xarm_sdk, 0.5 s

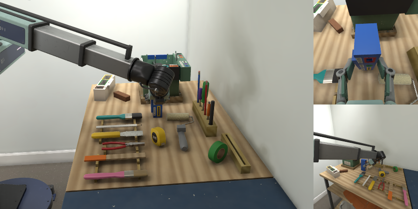R 749 -170 79, 0 77 -64, 100 -1 0, 56. Base. Camera 644 -1293 560, 8 91 -41, 100 -9 0
arm.set_servo_cartesian([748.7, -169.9, 78.8, -179.9, -50.0, 89.6])
arm.set_gripper_position(499)
base.move(0.0, 0.0, 0.0)

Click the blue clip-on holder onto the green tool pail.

arm.set_servo_cartesian([749.0, -165.8, 75.7, -180.0, -50.0, 89.6])
arm.set_gripper_position(64)
